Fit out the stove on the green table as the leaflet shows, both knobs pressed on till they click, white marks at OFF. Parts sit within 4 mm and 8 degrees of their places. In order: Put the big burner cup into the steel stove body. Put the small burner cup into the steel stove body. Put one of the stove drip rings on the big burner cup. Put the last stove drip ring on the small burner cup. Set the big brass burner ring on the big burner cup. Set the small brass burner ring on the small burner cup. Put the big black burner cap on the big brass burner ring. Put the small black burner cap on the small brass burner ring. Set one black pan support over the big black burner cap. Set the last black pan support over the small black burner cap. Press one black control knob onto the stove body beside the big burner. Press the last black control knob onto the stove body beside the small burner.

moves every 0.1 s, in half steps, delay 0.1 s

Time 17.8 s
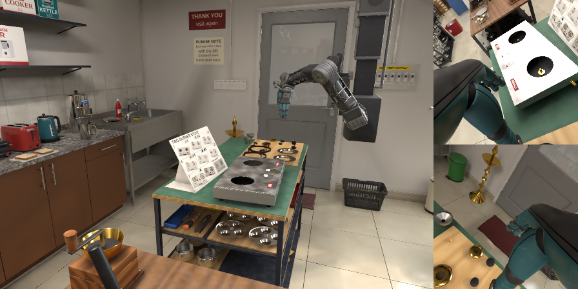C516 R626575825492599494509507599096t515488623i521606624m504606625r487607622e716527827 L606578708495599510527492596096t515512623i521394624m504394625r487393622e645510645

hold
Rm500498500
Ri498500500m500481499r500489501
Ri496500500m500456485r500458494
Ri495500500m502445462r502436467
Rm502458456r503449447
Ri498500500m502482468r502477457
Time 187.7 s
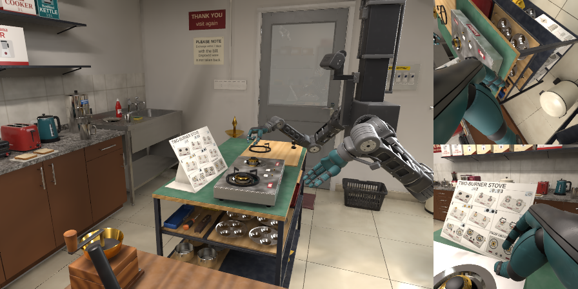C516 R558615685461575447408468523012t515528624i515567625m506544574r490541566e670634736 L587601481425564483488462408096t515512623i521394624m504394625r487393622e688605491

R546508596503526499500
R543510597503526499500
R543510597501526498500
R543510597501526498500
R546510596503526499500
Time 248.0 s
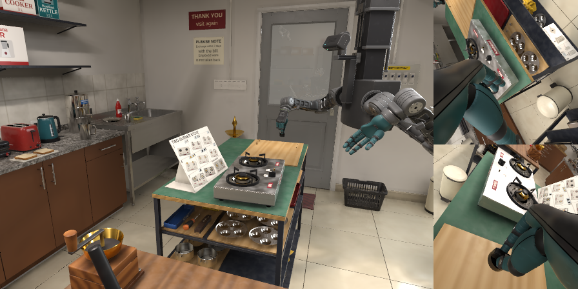C516 R615612735500600501448501415000t515536624i516557625m507545563r490543556e699576805 L633576503430564469506461408096t515512623i521394624m504394625r487393622e730580532

R473502442498496499500e441552475
R464502421e426590450
R461504403499494502500e411590433
R462504396499492502500
R464504397499492502500
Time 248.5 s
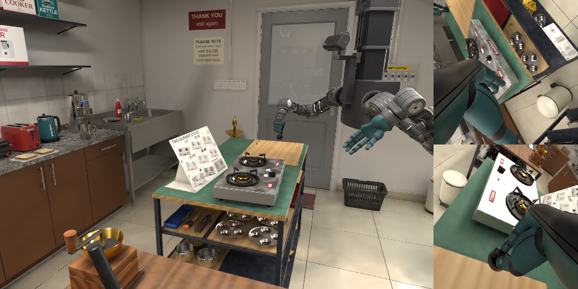C516 R607612716500600500451500413000t515536624i516557625m507545563r490543556e681588796 L633576503430564469506461408096t515512623i521394624m504394625r487393622e730580532

R466504396500494500500
R466506396500494500500
R466506396499494502500
R468506399499492502500
R468508399499492502500
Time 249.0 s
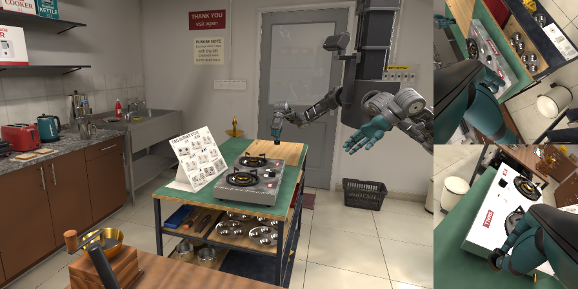C516 R596614686500600500457500410000t515536624i516557625m507545563r490543556e655601770 L633576503430564469506461408096t515512623i521394624m504394625r487393622e730580532

R466510398499494502500
R464510397500494500500
R463512399500494500500
R463512399499494502500
R462514401499494502500
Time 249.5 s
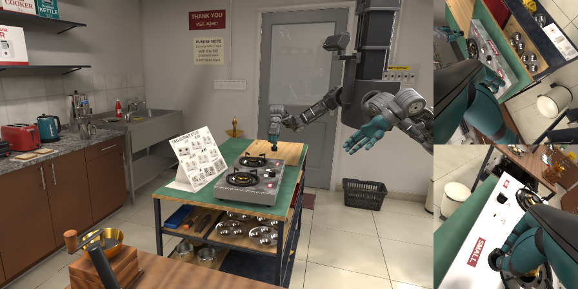C516 R588616661501600500462501407000t515536624i516557625m507545563r490543556e644601752 L633576503430564469506461408096t515512623i521394624m504394625r487393622e730580532

R462516401499494502500e464476417
R462516405499494502500e470472419
R463516414499494502500e477474422
R470516428497496501500
R477512447497498501500
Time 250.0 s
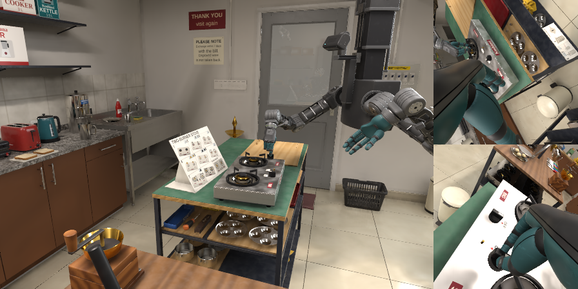C516 R578620636500600501468501405000t515536624i516557625m507545563r490543556e635595729 L633576503430564469506461408096t515512623i521394624m504394625r487393622e730580532

R484506467499498502500
hold
hold
hold
R500502500
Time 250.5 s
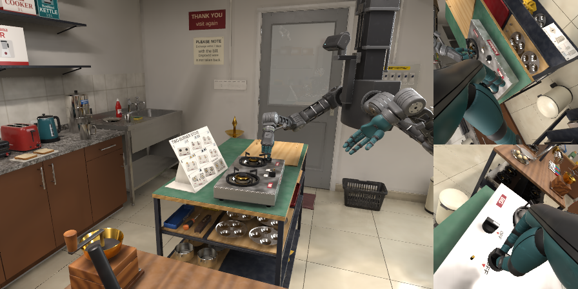C516 R574622628500600500470500405000t515536624i516557625m507545563r490543556e633593721 L633576503430564469506461408096t515512623i521394624m504394625r487393622e730580532

R503504497
R516512494498504499500
R530522491497506501500
R539532491497508501500
R537532490498506499500
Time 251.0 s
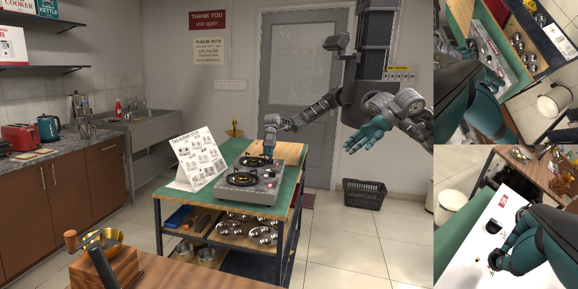C516 R577625627499600499467499406000t515536624i516557625m507545563r490543556e635595722 L633576503430564469506462408096t515512623i521394624m504394625r487393622e730580532

R523528492498504499500
R508524497
R500520500
R499516502
R500512500
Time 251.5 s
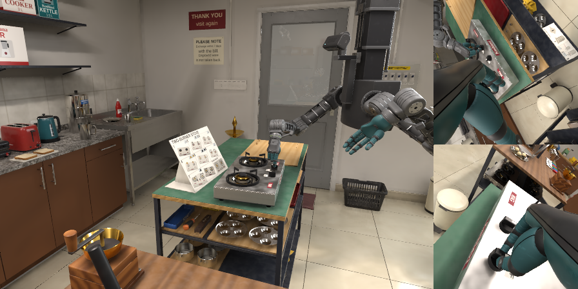C516 R582632625499600498464498407000t515536624i516557625m507545563r490543556e639600723 L633576503430564469506462408096t515512623i521394624m504394625r487393622e730580532

R500510500
hold
hold
R500510500
R500514500
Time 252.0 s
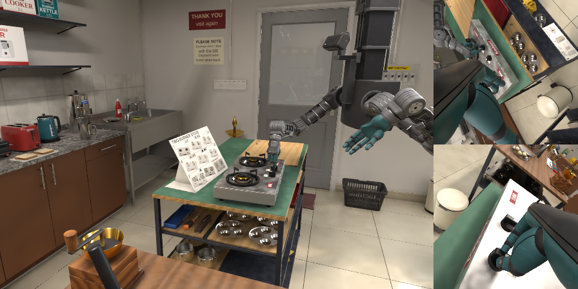C516 R582633625499600498464498407000t515536624i516557625m507545563r490543556e639601723 L633576503430564469506462408096t515512623i521394624m504394625r487393622e730580532

R502518501
R502522501
R502526501
R502530501
hold
R504528502
